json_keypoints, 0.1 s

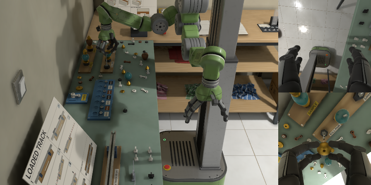R 493 -155 122, 0 -1 -100, -73 -68 1, 20, tips 18 -19 129, 18 17 130, -18 16 130, -18 -18 131. L 54 565 210, 0 0 -100, 100 7 0, 126, tips 18 74 147, 18 -74 147, -18 -74 147, -18 74 147. Base. Camera 305 1602 1016, 0 -83 -56, -100 0 -1
{"right": {"points": [493.0, -154.1, 241.9, 507.0, -141.3, 121.8, 478.1, -168.4, 122.0], "thumb": [18.3, -18.9, 129.2], "index": [18.4, 16.7, 130.2], "middle": [-18.4, 16.0, 130.1], "ring": [-18.4, -18.2, 131.1]}, "left": {"points": [53.3, 565.3, 329.6, 126.6, 570.1, 209.8, -19.2, 560.4, 209.4], "thumb": [18.4, 74.0, 146.6], "index": [18.4, -74.1, 146.5], "middle": [-18.4, -74.1, 146.5], "ring": [-18.4, 74.1, 146.5]}, "base": [0.0, 0.0, 0.000]}

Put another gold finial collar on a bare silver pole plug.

{"right": {"points": [499.7, -161.2, 236.5, 508.4, -153.5, 116.4, 490.3, -170.5, 116.6], "thumb": [18.3, -17.2, 128.3], "index": [18.4, 9.3, 126.5], "middle": [-18.4, 9.7, 126.9], "ring": [-18.4, -8.1, 126.1]}, "left": {"points": [53.7, 565.2, 329.5, 126.8, 570.2, 209.6, -19.0, 560.5, 209.4]}}
